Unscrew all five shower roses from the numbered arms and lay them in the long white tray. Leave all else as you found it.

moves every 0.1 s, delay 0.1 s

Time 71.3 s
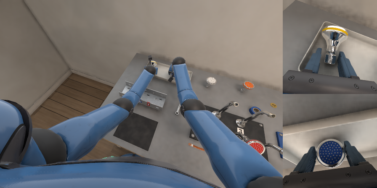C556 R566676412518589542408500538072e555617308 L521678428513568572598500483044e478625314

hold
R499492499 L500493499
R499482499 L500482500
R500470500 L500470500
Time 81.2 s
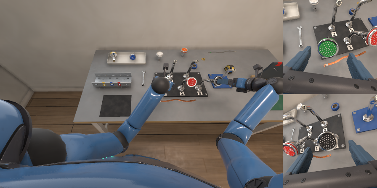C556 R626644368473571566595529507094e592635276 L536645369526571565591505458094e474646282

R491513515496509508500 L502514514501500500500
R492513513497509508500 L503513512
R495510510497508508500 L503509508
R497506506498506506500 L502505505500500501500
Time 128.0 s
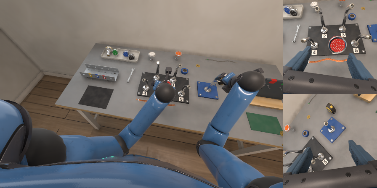C556 R613630352527579555566526429094e573643273 L531637357513571570592518465094e474647278

hold
hold
hold
L506506504500501501500
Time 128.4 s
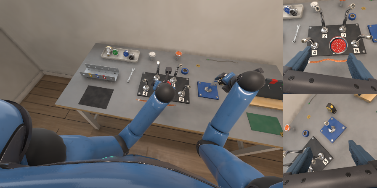C556 R613630352527579554566526429094e573643273 L531637357513571569592517465094e475647277

L511513510500502502500
L514515511501503502500
L514515511501503502500
L513515511500502502500
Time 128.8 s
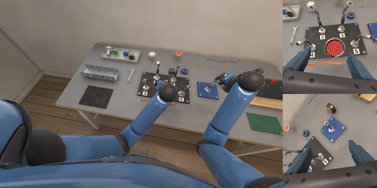C556 R613630352527579554566526429094e573643272 L536643360514571570590520462094e476646278

L511515511500502502500
L508515513
L505515513501502501500
L503511510
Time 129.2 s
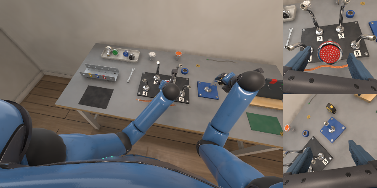C556 R613630352527579554566526429094e573643273 L540650366513571569589523460094e478645280

L501506506
L501502503
hold
hold
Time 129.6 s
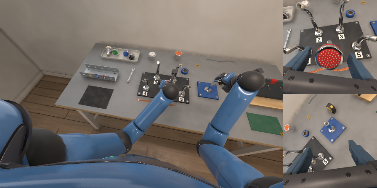C556 R613630352527579554566526429094e573643273 L541652369514571569588523459094e478645281

hold
L499500500500500500460
hold
hold
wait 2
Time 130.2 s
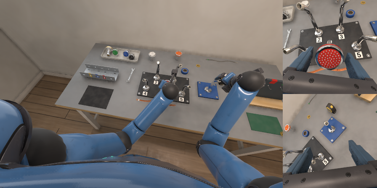C556 R613630352527579554566526429094e573643273 L541652369514570570588523459069e477645281

hold
hold
hold
L501500499498491491500
L501500499495476476500
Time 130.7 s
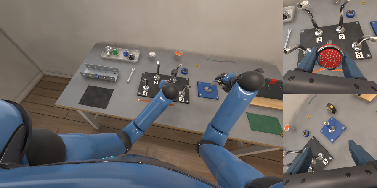C556 R613630352527579554566526429094e573643273 L541652369514570570588523459064e478645281

L501500499493465465500
L501500499492461461500
L501500499492461461500
L501500499492461462500
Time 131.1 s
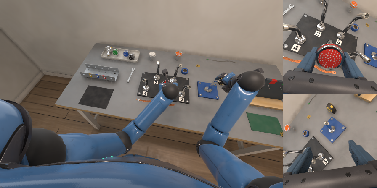C556 R613630352527579554566526429094e573643273 L541652369514571570597478503064e478645281

L501500499492461461500
L501500499493461461500
L501500499493461462500
L501500499493462462500
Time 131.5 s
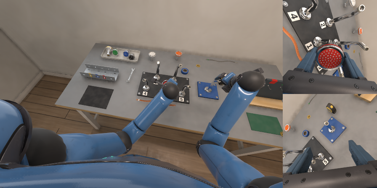C556 R613630352527579554566526429094e573643273 L541652369513571569543433560064e478645281

L501500499493462461500
L500500499493461461500
L500500499493461462500
L500500499493461462500
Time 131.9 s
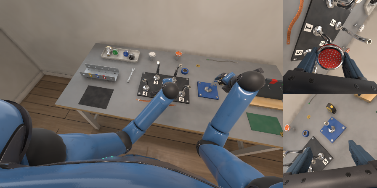C556 R613630352527579554566526429094e573643272 L541652369514571569473436571064e478645281

L500500499493461462500
L501500499493461462500
L501500499493461462500
L501500499493461462500
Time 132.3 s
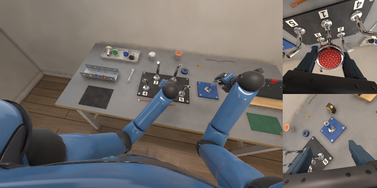C556 R613630352527579554566526429094e573643273 L541652369514571569411478541064e478645281

L501500499493460462500
L501500498492460462500
L501500498492461462500
L501499498492461462500
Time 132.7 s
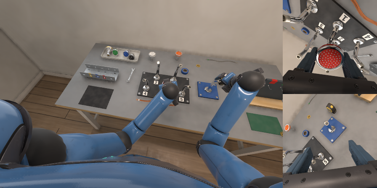C556 R613630352527579554566526429094e574643272 L541652369514571569408535483064e478645281

L501499497492461462500
L501498497492461462500
L501498496492461462500
L501497496492461462500
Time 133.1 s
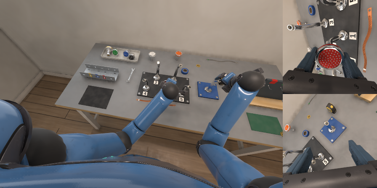C556 R613630352527580554566526429094e573643272 L541652368514571569465569437064e478645280

L501497496492461462500
L501496495493461462500
L501496495494470470500
L501496495498486485500
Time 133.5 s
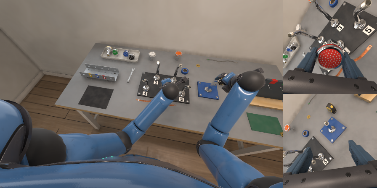C556 R613630352527580554566526429094e573643272 L540652368513571569545558432064e478645280

hold
L500496495500500499500
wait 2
L501496495500500500512
hold
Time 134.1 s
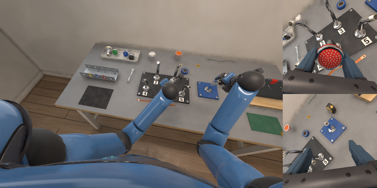C556 R613630352527580554566526429094e573643272 L540652368514571569560550437064e477645280

hold
hold
hold
hold
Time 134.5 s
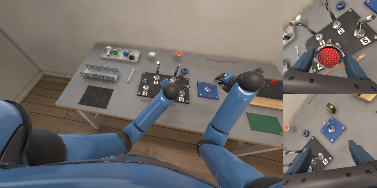C556 R613630352527579554566526429094e573643273 L541651368514571569560550437076e478645281

L499501502502509509500
L499500501505526525500
L500500500507537537500
L500499499508541540500
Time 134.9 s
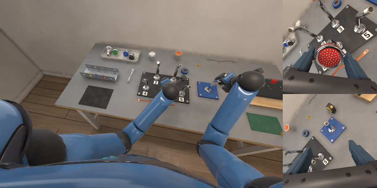C556 R613630352527580554566526429094e573643272 L541651367514571569538561430076e478645280

L500500500508542540500
L500500501508541541500
L500500501508541541500
L500500500508541541500
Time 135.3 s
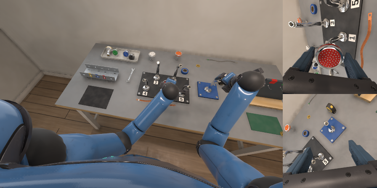C556 R613630352527579554566526429094e573643273 L541651368514571570453566442076e478645281

L500500500508541540500
L500500500507541540500
L500500500508541541500
L500500500508541541500
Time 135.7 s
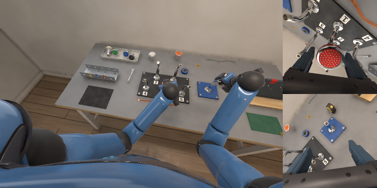C556 R613630352527579554566526429094e573643273 L541651368514571569403523496076e478645281

L500500500508541541500
L500500500508542541500
L500501500507541541500
L500500501508541540500
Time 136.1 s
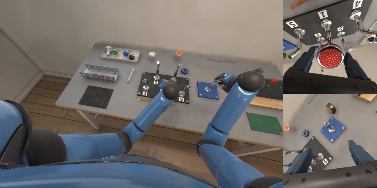C556 R613630352527579554566526429094e573643273 L541652368514571570425462554076e478645280

L500500501508541540500
L499500500508541541500
L500500500508541541500
L500500500508541540500
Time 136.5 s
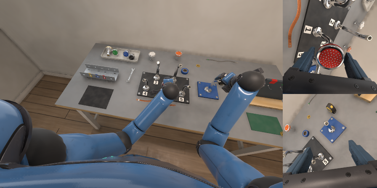C556 R613630352527579554566526429094e573643273 L541652368514571569514429569076e478645281

L500500500508541540500
L500500500508541541500
L500500500506532532478
L500499500503515515500
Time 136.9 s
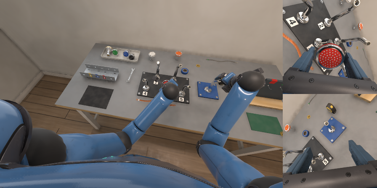C556 R613630352527579554566526429094e573643273 L541652368513571570579450536076e478645281

L500499500501504503500
hold
hold
hold
